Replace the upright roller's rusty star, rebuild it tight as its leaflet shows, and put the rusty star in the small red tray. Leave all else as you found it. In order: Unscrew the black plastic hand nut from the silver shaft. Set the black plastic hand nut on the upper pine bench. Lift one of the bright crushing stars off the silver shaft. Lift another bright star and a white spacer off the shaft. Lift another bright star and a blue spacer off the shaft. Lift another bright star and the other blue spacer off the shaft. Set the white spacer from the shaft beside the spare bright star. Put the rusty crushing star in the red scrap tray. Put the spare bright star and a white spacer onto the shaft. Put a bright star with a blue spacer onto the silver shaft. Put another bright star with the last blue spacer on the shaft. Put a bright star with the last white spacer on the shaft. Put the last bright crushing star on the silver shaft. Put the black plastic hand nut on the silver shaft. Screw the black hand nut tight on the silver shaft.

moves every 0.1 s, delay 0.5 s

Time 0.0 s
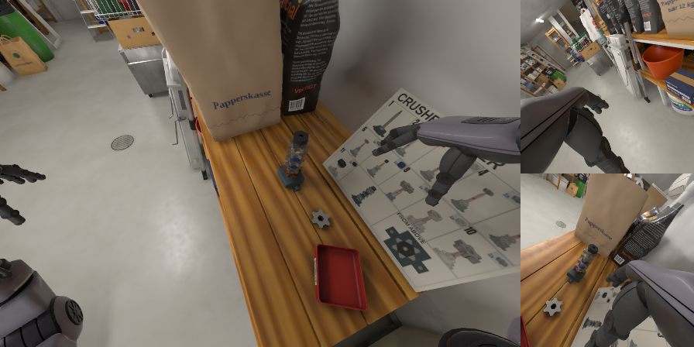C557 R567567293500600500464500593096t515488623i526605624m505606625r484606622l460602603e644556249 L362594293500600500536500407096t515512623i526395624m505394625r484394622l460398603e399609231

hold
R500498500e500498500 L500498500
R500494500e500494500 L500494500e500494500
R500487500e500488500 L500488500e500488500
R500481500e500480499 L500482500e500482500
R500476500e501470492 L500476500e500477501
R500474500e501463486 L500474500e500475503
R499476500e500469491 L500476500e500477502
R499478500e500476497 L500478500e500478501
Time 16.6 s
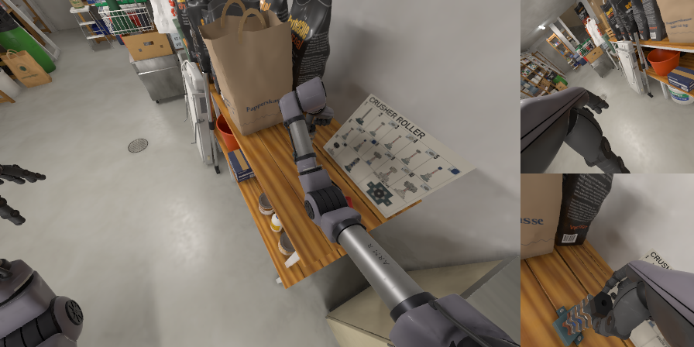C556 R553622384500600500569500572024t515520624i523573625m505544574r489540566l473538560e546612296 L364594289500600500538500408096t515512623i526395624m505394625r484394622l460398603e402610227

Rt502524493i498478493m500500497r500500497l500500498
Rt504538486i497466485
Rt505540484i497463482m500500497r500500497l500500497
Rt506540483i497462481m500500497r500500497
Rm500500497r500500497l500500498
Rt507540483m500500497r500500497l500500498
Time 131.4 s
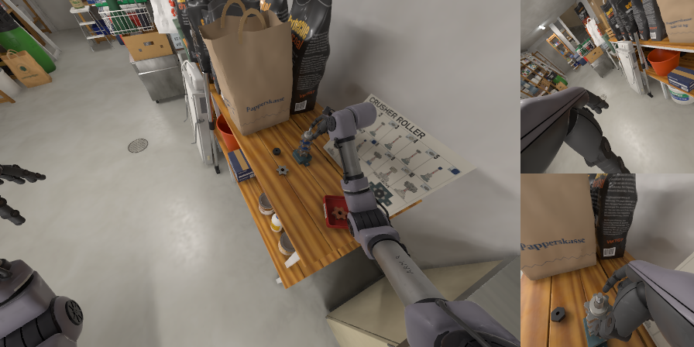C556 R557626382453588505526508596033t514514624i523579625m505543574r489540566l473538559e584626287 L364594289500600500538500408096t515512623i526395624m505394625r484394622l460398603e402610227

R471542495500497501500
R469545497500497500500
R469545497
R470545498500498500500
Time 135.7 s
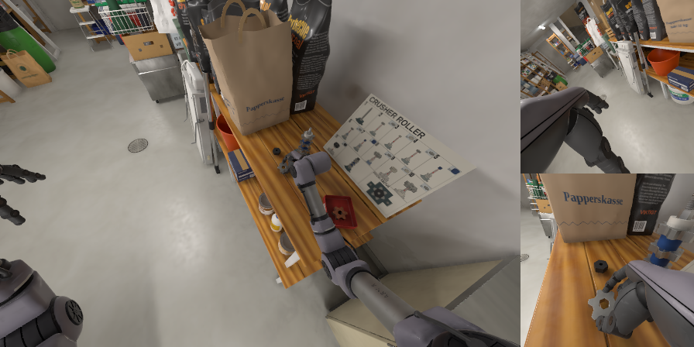C556 R529660364453588501516508598021t513522624i523572625m505544563r488541556l473539552e563646265 L364594289500600500538500408096t515512623i526395624m505394625r484394622l460398603e402610227

R517452513500502500500
R520457515
R523461518500502500500
R527471521
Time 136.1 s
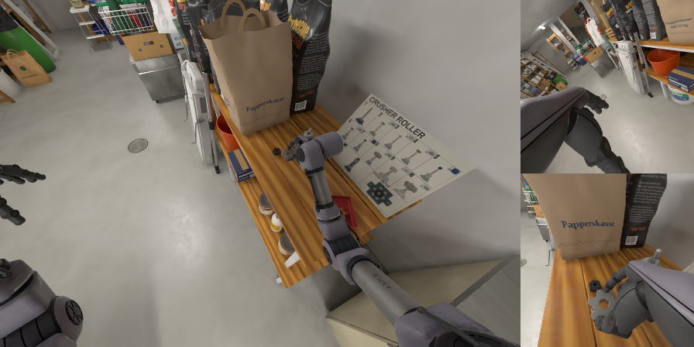C556 R533638368453588502520508598021t513522624i523572625m505545563r488543555l472540551e564639275 L364594289500600500538500408096t515512623i526395624m505394625r484394622l460398603e402610227

R530487523500501500500
R527501521
R520506516
R511505509t507529491
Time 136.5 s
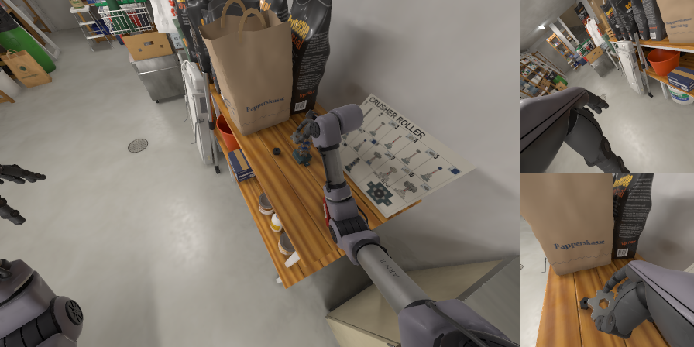C556 R541619374453588504522508597021t513522624i523572625m505545563r488543555l472540551e569628287 L364594289500600500538500408096t515512623i526395624m505394625r484394622l460398603e402610227

R505502504
hold
R500500500
hold
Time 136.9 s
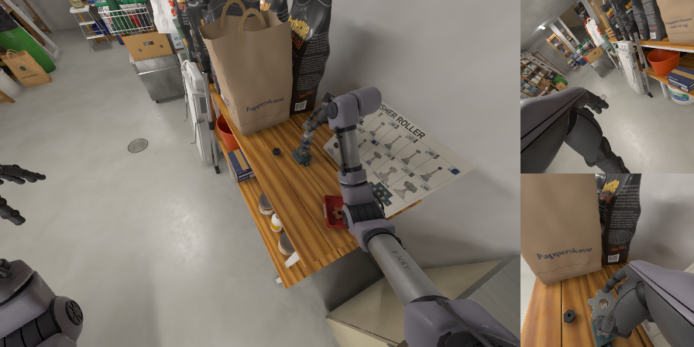C556 R552617383453588504523508597021t513522624i523572625m505545563r488543555l472540551e576622292 L364595289500600500538500408096t515512623i526395624m505394625r484394622l460398603e402610227

hold
R500507500
R500515501
R500518500500499500500
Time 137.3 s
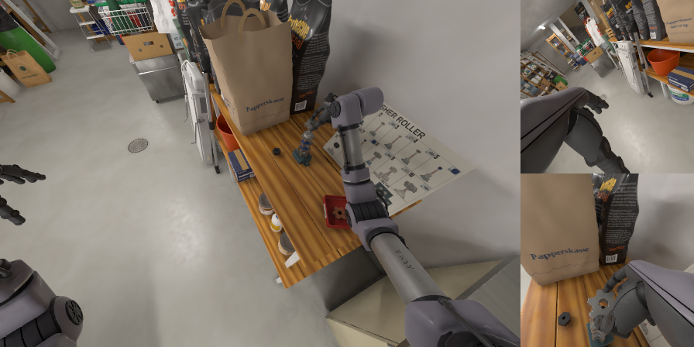C556 R553618384453588504523508597022t515522624i523572626m505545563r488543555l472540551e577621292 L364594289500600500538500408096t515512623i526395624m505394625r484394622l460398603e402610227

R500517500
R500513500
R500509500
R500506499
hold
